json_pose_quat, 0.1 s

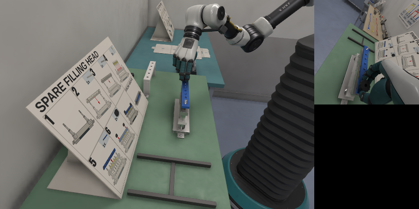R 561 -331 136, 1 -1 -100, 86 51 0, 22, tips 14 28 124, 24 66 125, 6 65 125, -10 40 61, -21 40 55. Base. Camera 1064 104 470, -52 -62 -59, -79 61 6
{"arm": {"position": [0.561, -0.331, 0.136], "rotation": [0.003, 0.496, 0.868, -0.001], "gripper": 0.022, "thumb": [0.014, 0.028, 0.124], "index": [0.024, 0.066, 0.125], "middle": [0.006, 0.065, 0.125], "ring": [-0.010, 0.040, 0.061], "little": [-0.021, 0.040, 0.055]}, "base": [0.000, 0.000, 0.000]}

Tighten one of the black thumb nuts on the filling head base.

{"arm": {"position": [0.562, -0.330, 0.136], "rotation": [0.006, 0.704, 0.710, 0.001], "gripper": 0.008, "thumb": [0.016, 0.041, 0.121], "index": [0.023, 0.060, 0.123], "middle": [0.006, 0.058, 0.123], "ring": [-0.010, 0.040, 0.059], "little": [-0.021, 0.040, 0.053]}}
